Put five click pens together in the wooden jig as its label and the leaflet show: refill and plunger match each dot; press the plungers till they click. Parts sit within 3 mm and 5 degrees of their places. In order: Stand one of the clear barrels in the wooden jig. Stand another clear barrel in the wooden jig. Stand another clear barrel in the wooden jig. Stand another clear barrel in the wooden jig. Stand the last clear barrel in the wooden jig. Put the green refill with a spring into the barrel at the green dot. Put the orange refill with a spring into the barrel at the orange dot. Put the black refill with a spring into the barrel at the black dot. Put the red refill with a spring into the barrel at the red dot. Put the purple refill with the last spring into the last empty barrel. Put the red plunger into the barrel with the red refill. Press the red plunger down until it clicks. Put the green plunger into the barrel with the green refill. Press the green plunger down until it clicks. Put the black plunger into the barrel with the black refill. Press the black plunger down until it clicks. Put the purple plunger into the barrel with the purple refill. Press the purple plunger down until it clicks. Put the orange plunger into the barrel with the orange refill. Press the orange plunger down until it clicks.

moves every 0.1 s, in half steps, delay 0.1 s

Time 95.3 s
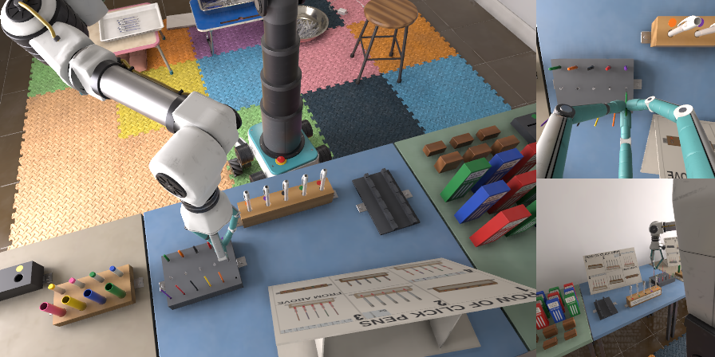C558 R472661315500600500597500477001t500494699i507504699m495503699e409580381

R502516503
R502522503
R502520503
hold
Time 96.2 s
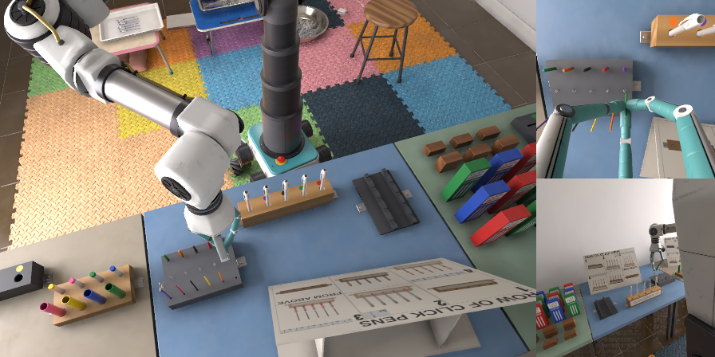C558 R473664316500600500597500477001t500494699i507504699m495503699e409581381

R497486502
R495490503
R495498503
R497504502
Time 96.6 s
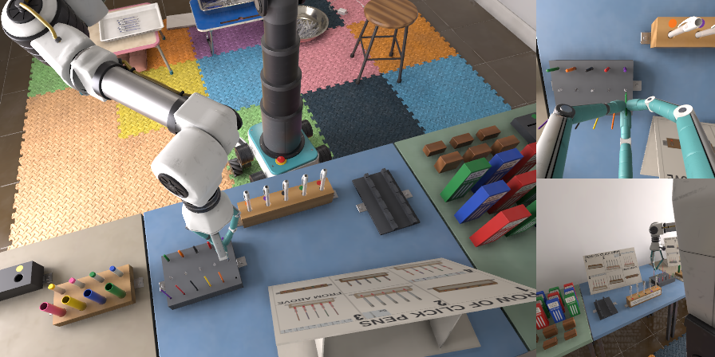C558 R472663316500600500597500477001t500494699i507504699m495503699e409580382

hold
hold
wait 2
R502506503
R502510503
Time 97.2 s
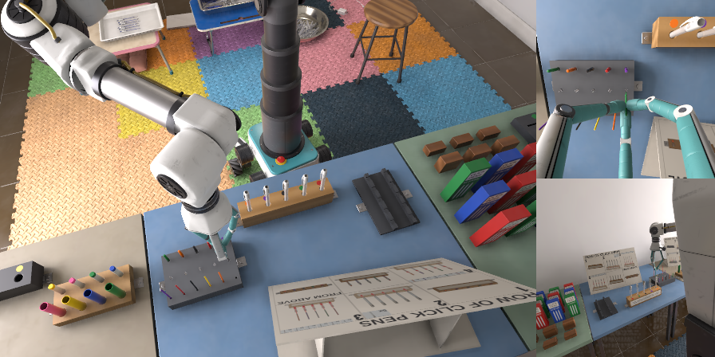C558 R472663316500600500597500477001t500494699i507504699m495503699e409580382

hold
R499506503
hold
hold
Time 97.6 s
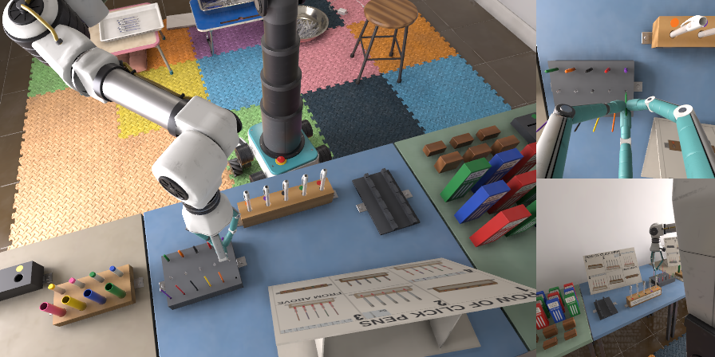C558 R472664316500600500597500477001t500494699i507504699m495503699e409581382

hold
hold
R501506502
R501510502
R502514503
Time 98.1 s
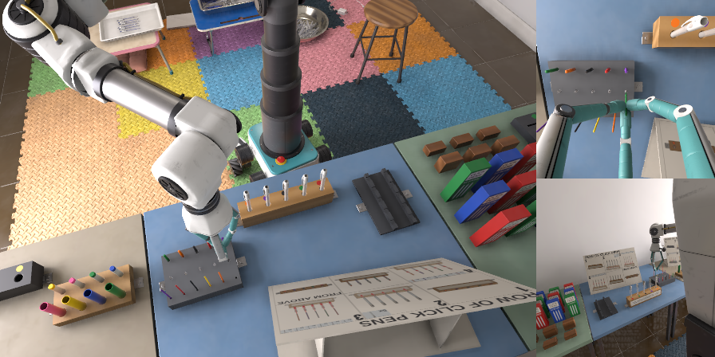C558 R472665316500600500597500477001t500494699i507504699m495503699e409581382

R502514503
hold
hold
hold
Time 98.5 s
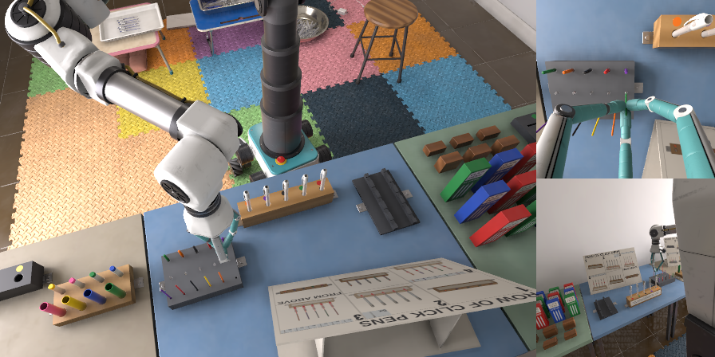C558 R472667316500600500597500477001t500494699i507504699m495503699e409582382

R501500502
hold
hold
hold
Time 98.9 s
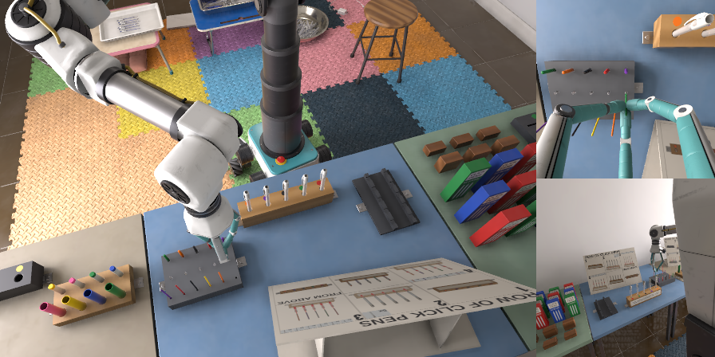C558 R472667316500600500597500477001t500494699i507504699m495503699e409582382

hold
hold
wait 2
R501506502
R501512502
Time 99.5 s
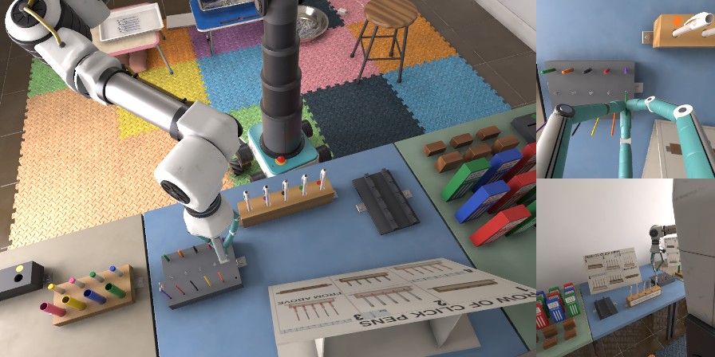C558 R472667316500600500597500477001t500494699i507504699m495503699e409582382

R499516503
R499516503
R499514503
R502512503
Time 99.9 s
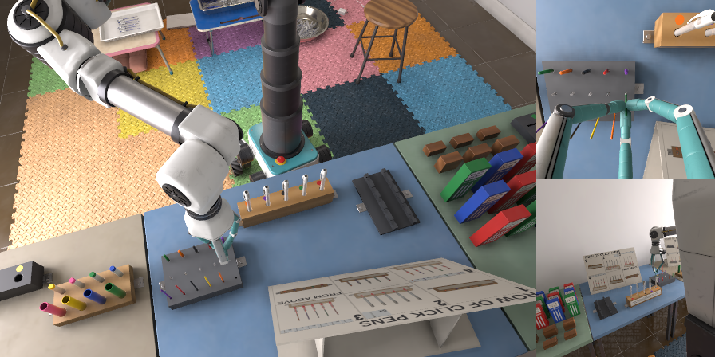C558 R472670316500600500597500477000t500494699i507504699m495503699e410583382

R502510503
hold
hold
hold
